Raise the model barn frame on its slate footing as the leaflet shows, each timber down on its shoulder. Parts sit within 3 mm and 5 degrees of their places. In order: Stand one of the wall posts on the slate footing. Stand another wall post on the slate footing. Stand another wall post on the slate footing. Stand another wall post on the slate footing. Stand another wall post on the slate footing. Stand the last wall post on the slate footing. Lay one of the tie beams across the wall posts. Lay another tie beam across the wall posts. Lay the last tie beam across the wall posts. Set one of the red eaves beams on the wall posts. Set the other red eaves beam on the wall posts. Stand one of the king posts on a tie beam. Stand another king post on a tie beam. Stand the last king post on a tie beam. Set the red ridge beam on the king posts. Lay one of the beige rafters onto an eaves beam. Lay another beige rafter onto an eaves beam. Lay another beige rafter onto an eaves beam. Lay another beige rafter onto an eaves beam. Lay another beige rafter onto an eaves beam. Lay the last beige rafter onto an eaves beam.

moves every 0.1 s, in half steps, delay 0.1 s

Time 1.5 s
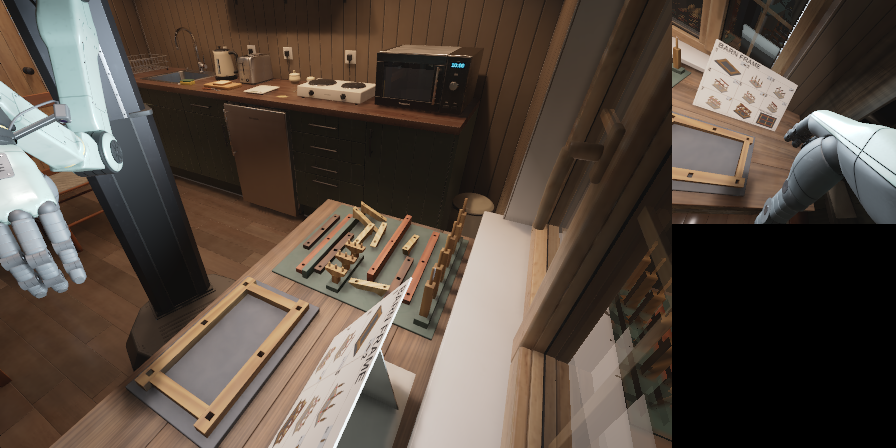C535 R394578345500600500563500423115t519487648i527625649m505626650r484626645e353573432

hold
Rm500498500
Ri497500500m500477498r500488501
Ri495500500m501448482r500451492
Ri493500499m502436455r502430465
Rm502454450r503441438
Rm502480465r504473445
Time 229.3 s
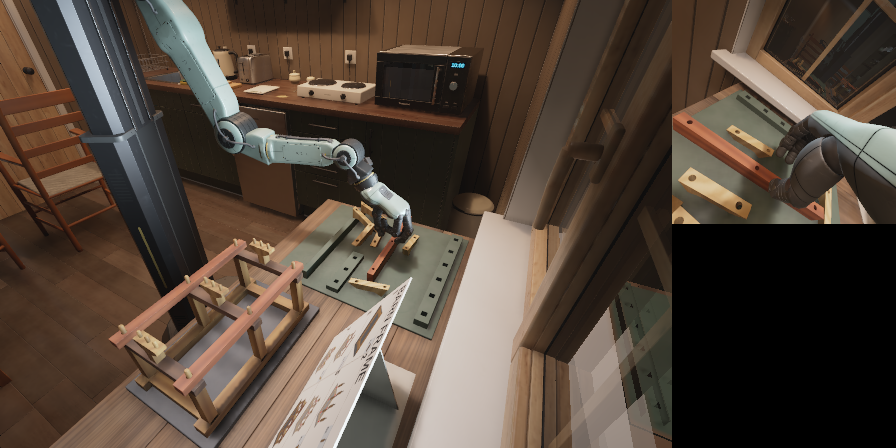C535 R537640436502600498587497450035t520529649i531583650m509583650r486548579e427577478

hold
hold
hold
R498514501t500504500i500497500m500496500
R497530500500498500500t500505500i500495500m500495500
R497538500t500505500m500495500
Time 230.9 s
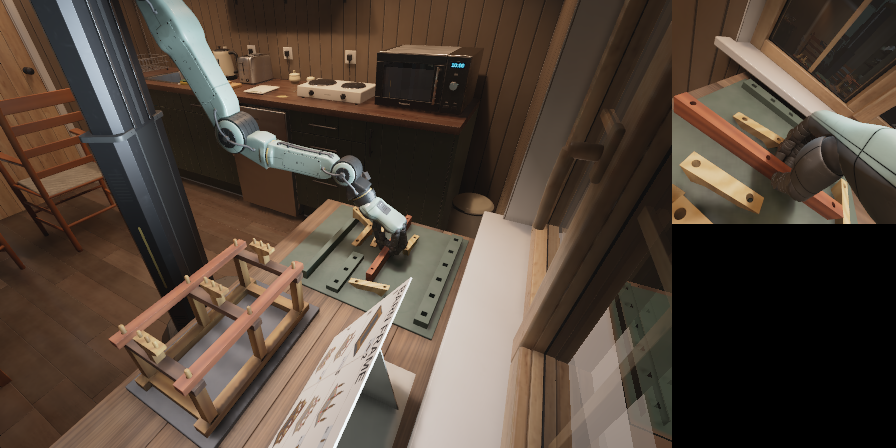C535 R537650435503600498587497451013t520540648i530571650m508571650r486548577e428576477

R500482500i498484494r500500497
R500470500m498484492r500500497
R500466500r500501497
R500468500r500501497
R500474500
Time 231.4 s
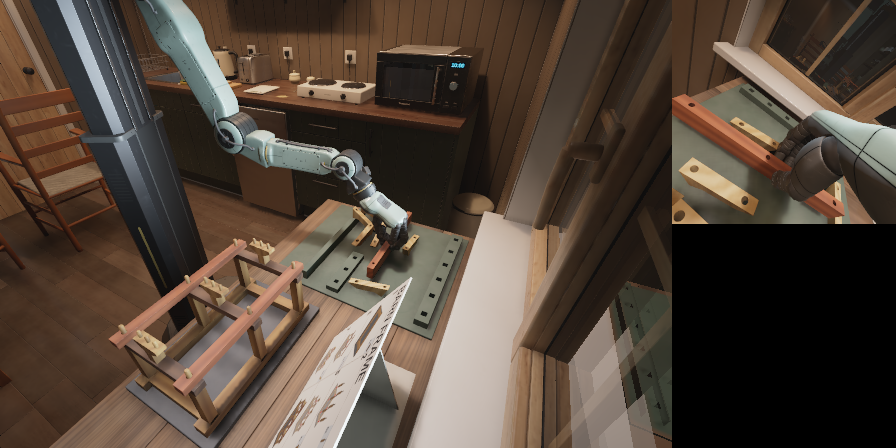C535 R537644435503600498587497451012t520540648i531571650m509571650r486549572e426577477

R500484500m498483492r500501497
hold
R500500500502500499500
Rr500501498
hold
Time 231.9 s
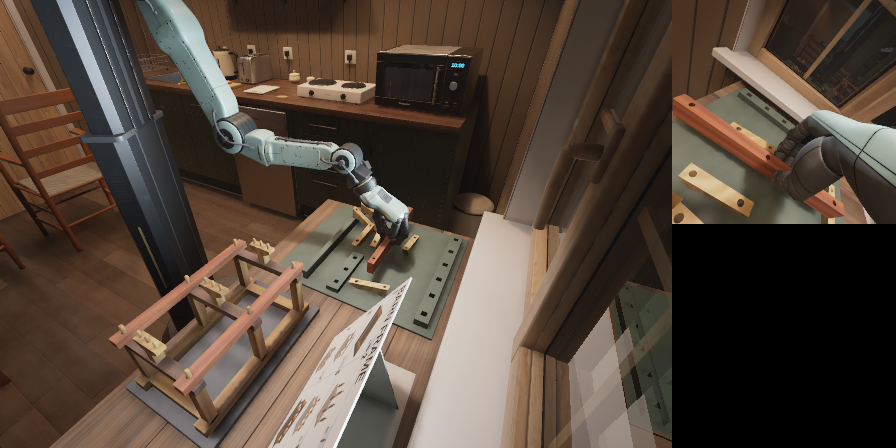C535 R537641435503600499587497451012t520540648i531571650m509571650r486550569e426577477

Rr500496501
Rr500497502
Rr500497502
Rr500498502
hold
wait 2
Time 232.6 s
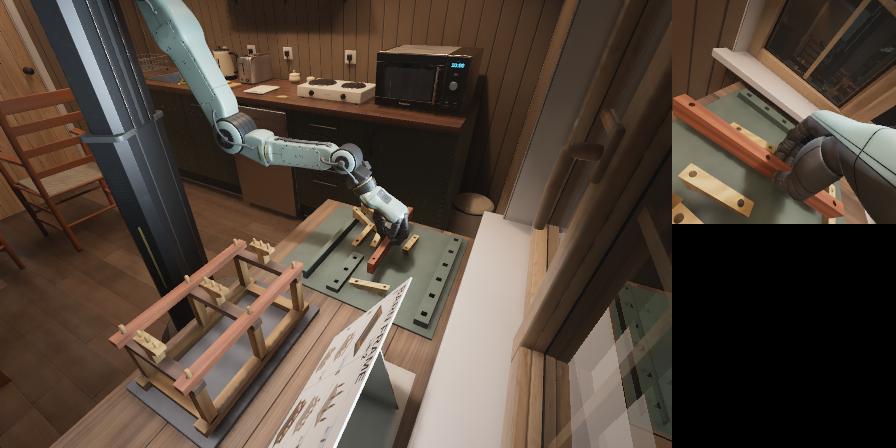C535 R537641435503600499587497451012t520540648i531571650m509571650r486545571e426577477

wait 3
R500482500
R497464500
R492440494
R484424487
R472412476
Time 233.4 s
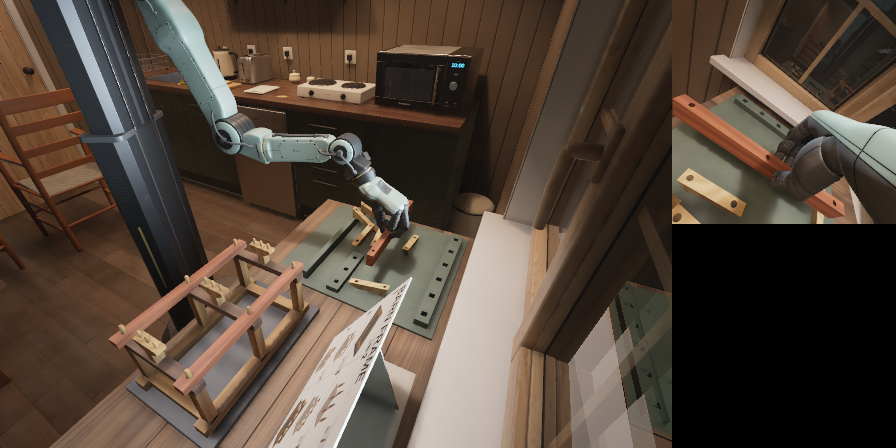C535 R535629434503600498587496451012t520540648i531571650m509571650r486545571e424578477

R459412467
R447420456
R436434446
R428446440
R424456438
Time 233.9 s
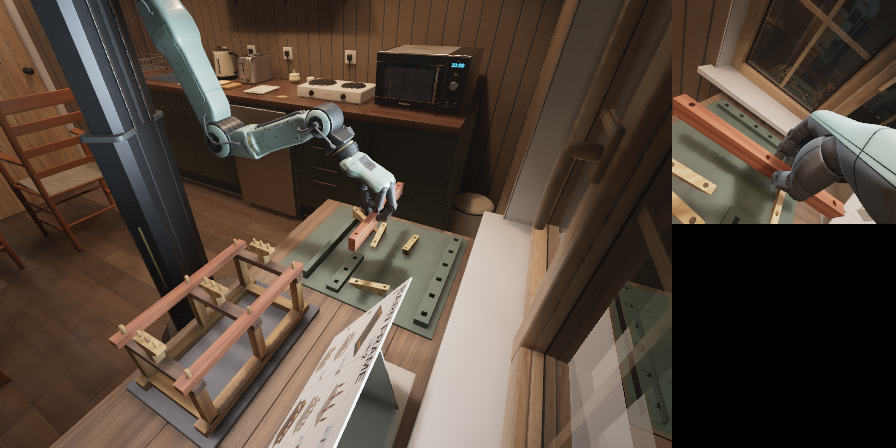C535 R520610421504600499587496451012t520540648i531571650m509571650r486545571e418579474

R422466435
R419474432
R419478432
R418480433
R418482433502500499500
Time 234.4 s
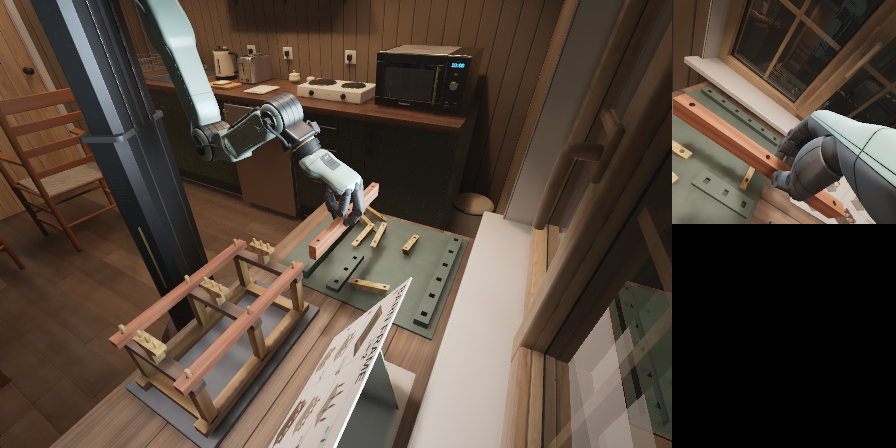C535 R500603405504600499587496451012t520540648i531571650m509571650r486545571e412580471

R418482433
R419480432
R419480432
R419482432
R418482433
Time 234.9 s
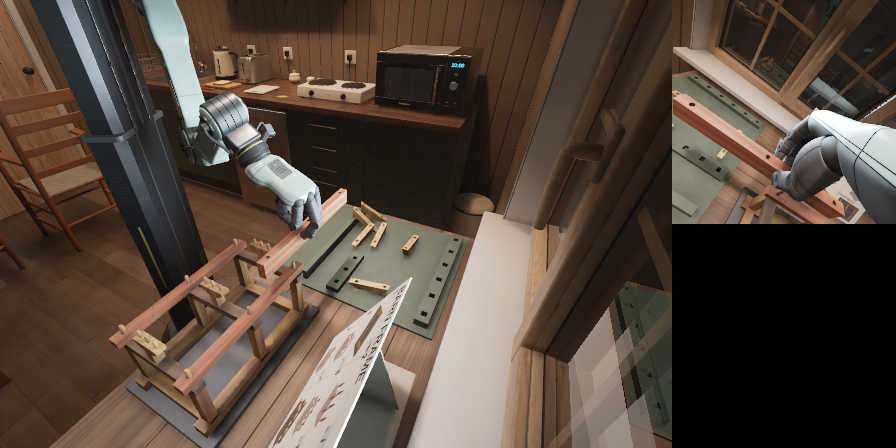C535 R475598385505600499587495451012t520540648i531571650m509571650r486545571e405580463

R419482435501498502500
R419482435
R421482434
R419484432
R419486432
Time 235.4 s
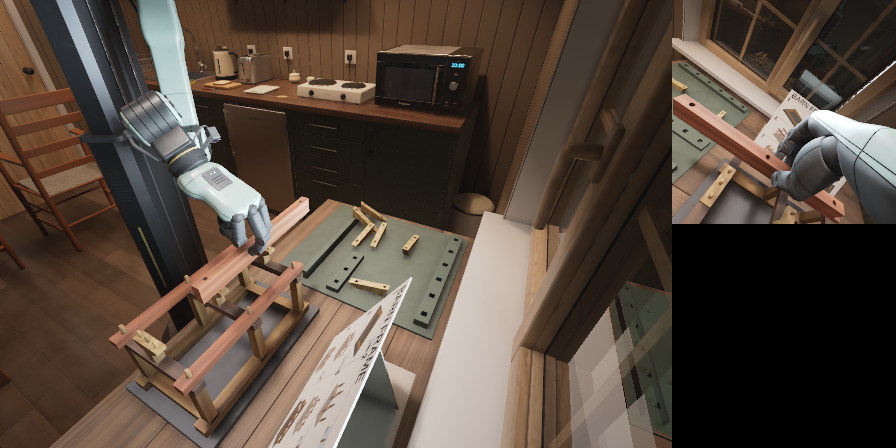C535 R455593368505600500588496452012t520540648i531571650m509571650r486545571e401577453

R421490434
R428502443
R441514455
R468522475
R491524492
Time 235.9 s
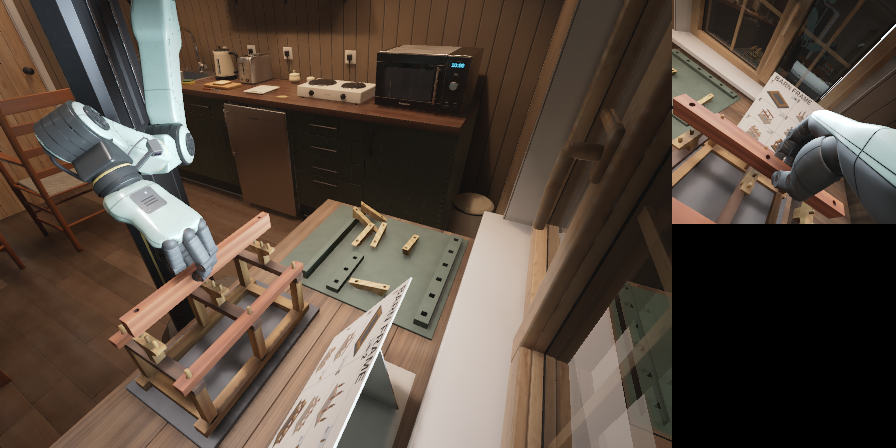C535 R435595353505600500588496452012t520540648i531571650m509571650r486545571e394572442

R500514500
R501504502
hold
hold
hold
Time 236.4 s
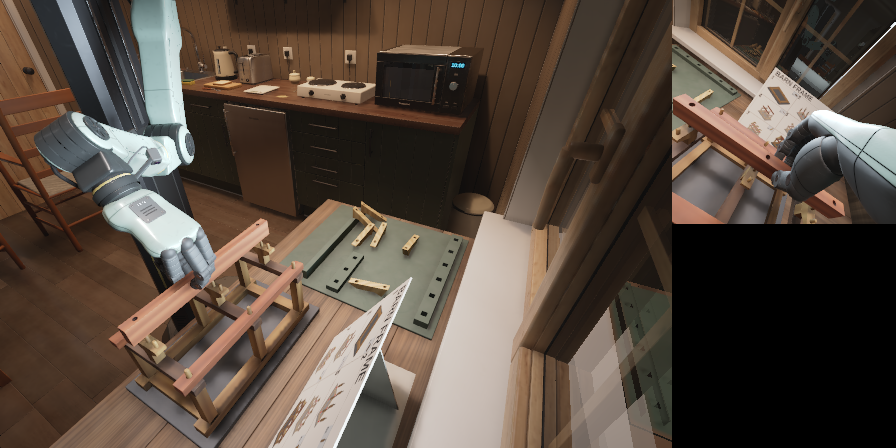C535 R435597353504600500587496452012t520540648i531571650m509571650r486545571e394572442

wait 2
R500500500
R500506500499500498500
R500510500
R500510503
R501508502
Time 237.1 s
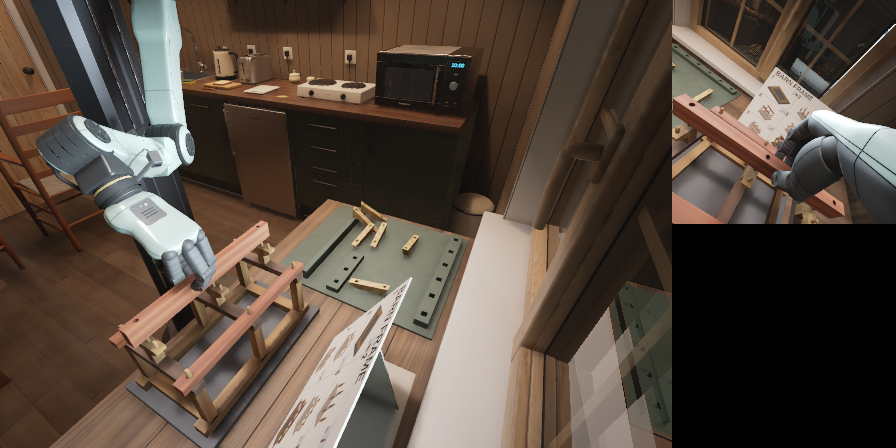C535 R436599353505600499587496452012t520540648i531571650m509571650r486545571e394573443

R500510500
R500510500
R498510501
R498510501
R500510500
